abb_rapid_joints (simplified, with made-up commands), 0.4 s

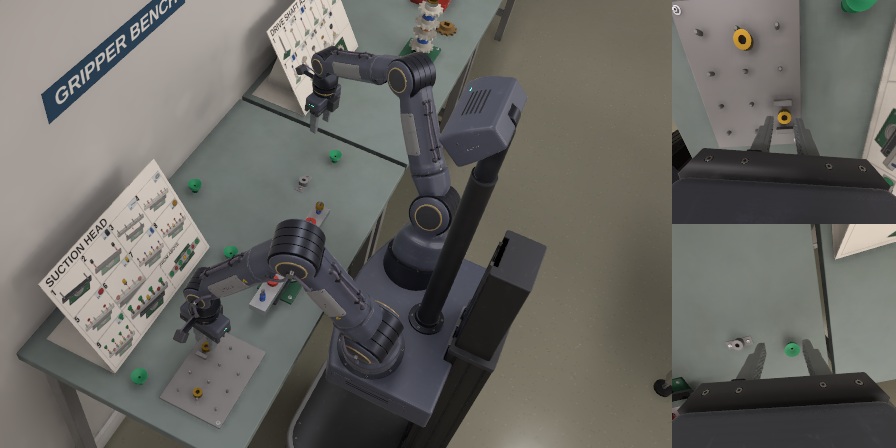R joints 3 30 -27 82 -6 62 -14, 481 -421 133, 0 -1 -100, -16 -99 1, 52. L joints -7 29 -25 110 -12 38 76, 416 304 47, 0 0 -100, 99 -15 0, 29. Torso joints 540. Base. Camera -67 1016 1571, 19 -60 -77, -90 -43 12
T_ROB_R: MoveAbsJ [3.1,29.7,-26.6,82.3,-6.3,61.9,-13.8], v10, fine, tool0;
T_ROB_R: g_MoveTo 52.3;
T_ROB_L: MoveAbsJ [-7.0,28.9,-25.3,110.4,-12.3,38.4,75.7], v10, fine, tool0;
T_ROB_L: g_MoveTo 29.5;
Set_torso [539.5];
Set_base [0.0,0.0,0.0];

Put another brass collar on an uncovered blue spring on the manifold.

T_ROB_L: MoveAbsJ [-5.2,32.3,-24.9,110.8,-11.5,34.3,75.0], v80, fine, tool0;
Set_base [0.1,0.0,0.0];
